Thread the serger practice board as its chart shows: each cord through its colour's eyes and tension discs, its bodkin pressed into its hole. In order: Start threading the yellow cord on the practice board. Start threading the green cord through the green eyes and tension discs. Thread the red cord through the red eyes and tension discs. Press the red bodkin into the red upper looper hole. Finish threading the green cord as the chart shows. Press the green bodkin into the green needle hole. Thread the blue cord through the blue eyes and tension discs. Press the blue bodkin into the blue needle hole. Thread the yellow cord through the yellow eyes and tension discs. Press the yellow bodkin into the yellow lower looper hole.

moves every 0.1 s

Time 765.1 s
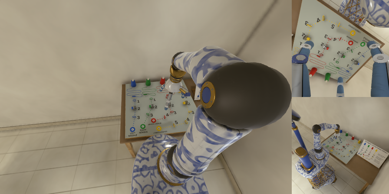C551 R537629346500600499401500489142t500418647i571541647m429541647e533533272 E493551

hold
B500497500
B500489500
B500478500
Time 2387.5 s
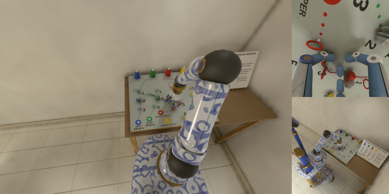C551 R552669366502599510491490599027t500477634i518511633m482510633e548546306 E494551

Rt500498502
R501501499
Rt500499501
R501500500t500499500
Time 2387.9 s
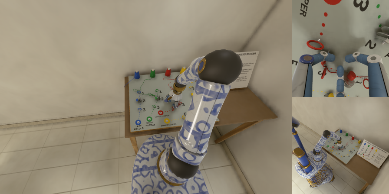C551 R552669366502599510491490599027t500477635i518511633m482510633e548545306 E494551

hold
R501500500t500500499
R500499500
Rt500501499
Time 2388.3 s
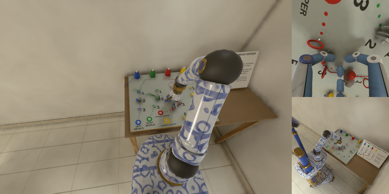C551 R553669366502599511491490599027t500477634i518511633m482510633e548545306 E494551

R500499500t500502499
R500498500t500503499i498499500m502499500
R500496500t500503499i498498499m503499499
R500494500i499499500m501499500
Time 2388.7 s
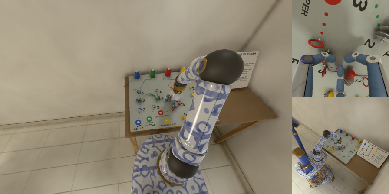C551 R553667366502599511491490599023t500480633i517510632m484510632e548545305 E494551

R500493500t500501499i498499499m502499499
R500492500t500501500i500500501m499500500
R500492500m500501500
R500493500m499500500
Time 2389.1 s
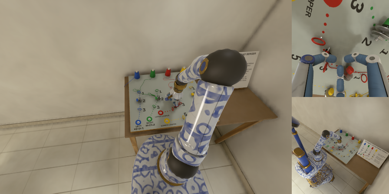C551 R553664366502599511491490599022t500481632i517509633m484510632e547544303 E494551

R500493500
R500493500i500500499
R500495500
hold
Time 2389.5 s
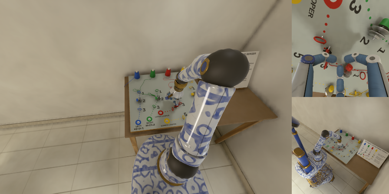C551 R553662366502599511491490599022t500481633i517509632m483509632e547543301 E494551

hold
hold
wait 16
R501498498499494498500t500503500i498499500m502499500
R502496496498488497500t500501500i499500500m501500500
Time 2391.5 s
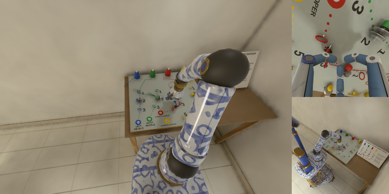C551 R553661365503599510484491598020t500483633i516509632m484509632e546542301 E494551

R503498494497486496500t500503498i496498498m504498498
R503501494497485495500t500503500i497498500m503499500
R502502494497485495500t500501499i498499499m502499499
R502502494496485496500t500500501i500500501m500500501
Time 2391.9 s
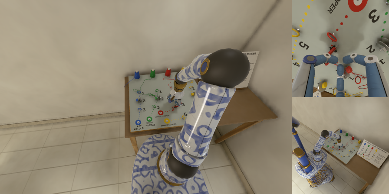C551 R554661362508599506462497593015t500485632i513508632m487508632e546542301 E494551

R502503494496485496500t500500499i499500500m501500500
R503504494496485496500t500503499i496498498m504498498
R502504494496485496500t500500501i500499500m501500500
R502504495496486496500t500502500i498498499m502498499
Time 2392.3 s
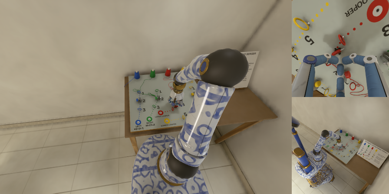C551 R555663360513599503442505581011t500486632i512506631m488507631e546543301 E494551

R502502497498492498500t500499501i501500501m499500501
R501500499i501501502m499500502
R500499500500500500500
R500500500i501501501m499501501
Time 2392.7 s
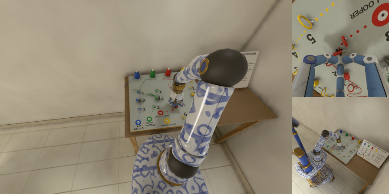C551 R556663359513599502439507579013t500485632i512507633m487507633e546543302 E494551

hold
hold
R497502498
R494505496500499500500
R493507495
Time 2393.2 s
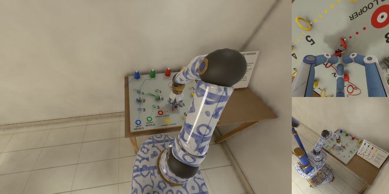C551 R555665358513599502438507578014t500485632i513507633m487507633e546543302 E494551

R493508495
R493509496
R494509496
R496508497
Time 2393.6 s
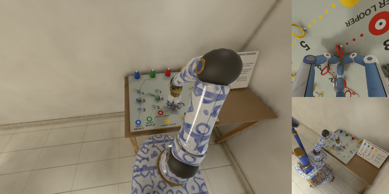C551 R552668356513599502438507578014t500485632i513507633m487507633e545544304 E494551

R497507499
R499506499
R500504499
R500502500
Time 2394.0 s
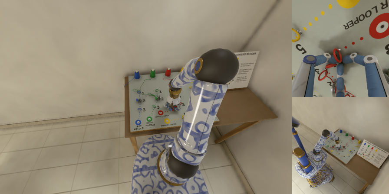C551 R551671356513599502438507578013t500485632i512507632m487507633e544544305 E494551

hold
hold
R501500501
R501500502
hold
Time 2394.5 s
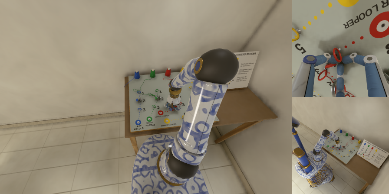C551 R551671357513599502438507578013t500485632i512507632m487507633e545545306 E494551

Ri500501501
hold
Rt500502500i498500501m503499500
Rt500505501i496498501m504497500
Rm504497500
Rt500505500i496498500m504497500
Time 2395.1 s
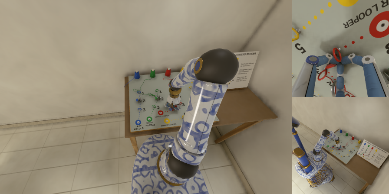C551 R551671357513599502438507578005t500490633i509505633m491505633e545545306 E494551

Rt500505500i496497500m505498500
Rt500505500i496497500m505498500
Rt500501499i499500500m501499499
Rt500502497i497498497m504497496
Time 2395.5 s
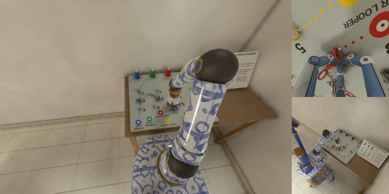C551 R551671357513599502438507578000t500492634i507504633m493504634e545545306 E494551

Rt500503496i496497496m505497495
Rt500505497i495497497m506497496
Rm505497496
Rt500503498i497498498m504497497
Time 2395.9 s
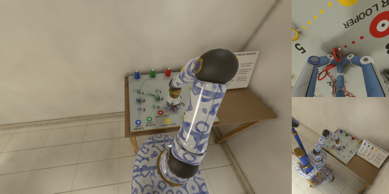C551 R551671357513599502438507578000t500492633i507504633m493504633e545545306 E494551

hold
hold
R500498500
R500495500
R500494500
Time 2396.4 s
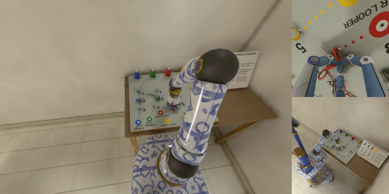C551 R551670357513599502438507578000t500492633i507504633m493504633e545544305 E494551

R500494500
R500495500
R500495500
hold
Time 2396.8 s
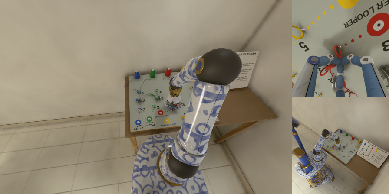C551 R551668357513599502438507578000t500492633i507504633m493504633e544543303 E494551

hold
hold
hold
hold
R500494500
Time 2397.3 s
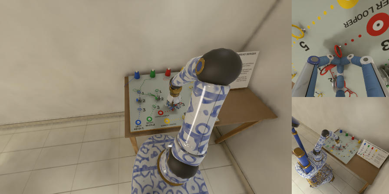C551 R551668357513599502438507578000t500492633i507504633m493504633e544543303 E494551

R500489500
R500484500
R501481500
R503478501
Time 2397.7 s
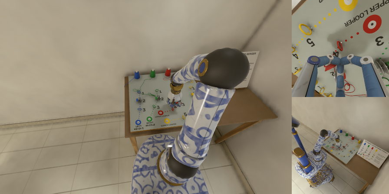C551 R551660357513599502438507578000t500492633i507504633m493504633e544541299 E494551

R505476504
R508476508
R512477511
R515480513500501500500t500504498i496498497m504496497
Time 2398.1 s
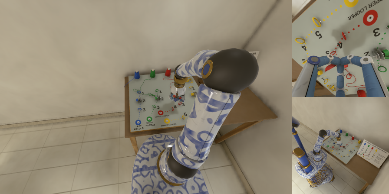C551 R556650361513599502438506578000t500492633i507504633m493504633e544539294 E494551

R515482515501503500500
R516484517502507501500
R515484518503511501500
R514485519504514502500t500503498i497498498m504497497
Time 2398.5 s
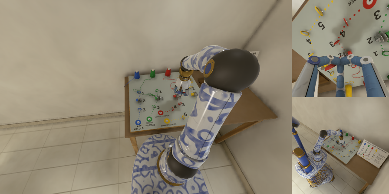C551 R562643368512599504448503586000t500492633i507504633m493504633e546540295 E494551

R512485519504516502500
R510485519504517503500
R508485519505517503500e506503505
R506486518504517503500t500504497i496498497m504496496
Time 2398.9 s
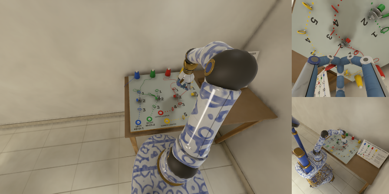C551 R566636376509599507472496596000t500492633i507504633m493504633e548541298 E494551

R504487517504517503500i496497497m505496496
R501487516504517503500
R500487516504517503500
R500487516504517504500
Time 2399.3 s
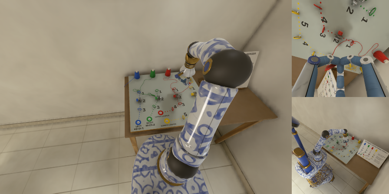C551 R567631384507599511498490599000t500492633i507504633m493504633e548543301 E494551

R498487516504517504500
R497487515504517504500
R496487515504517504500
R495488515504517505500
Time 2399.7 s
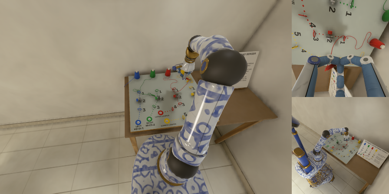C551 R565625391504599515525485596000t500492633i507504633m493504633e548544304 E494551

R494488514503516505500
R493487514503516505500
R492487514503517505500
R491487515503517505500
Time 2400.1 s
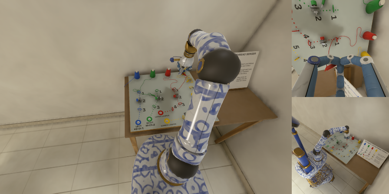C551 R562619397501598518550484585000t500492633i507504633m493504633e547546306 E494551

R489487515503517505500
R488486515503517505500
R486485516502516505500
R485485516502515505500
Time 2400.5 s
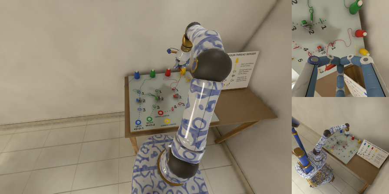C551 R556613404499598522571486569000t500492633i507504633m493504633e545548310 E494551

R485485516502513505500
R486486514502510504500
R487488513501506503500
R488491510t500503498i497498498m503496497
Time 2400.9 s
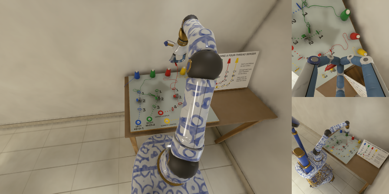C551 R550607411497597524580488559000t500492633i507504633m493504633e543551315 E494551

R491493508501501500500
R495496504
hold
hold
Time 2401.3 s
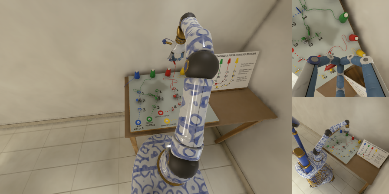C551 R548606412497597524580488558000t500492633i507504633m493504633e542552316 E494551

hold
hold
hold
hold
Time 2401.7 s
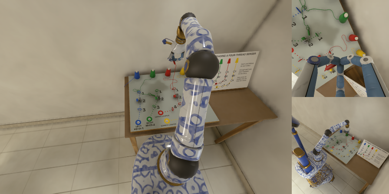C551 R549606412497597524580488558000t500492633i507504633m493504633e542552316 E494551

Ri496498497m504496496
hold
hold
hold
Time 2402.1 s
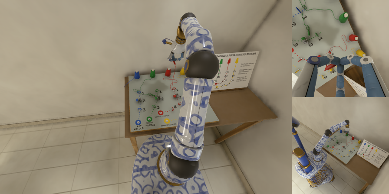C551 R549606412497597524580488558000t500492633i506504632m493504633e542552316 E494551

hold
hold
hold
hold
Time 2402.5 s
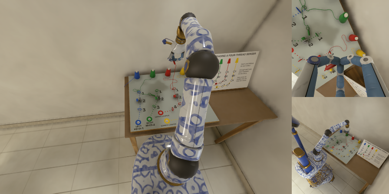C551 R549606412497597524580488558000t500492633i506504632m493504633e542552316 E494551

hold
hold
hold
R498497502
R495494504
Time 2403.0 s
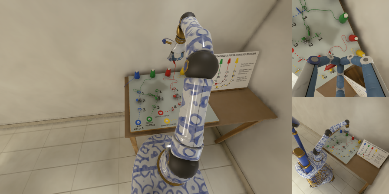C551 R548605413497597524580488558000t500492633i506504632m493504633e542552317 E494551

R492493505
R491493505
R488495506
R485498506
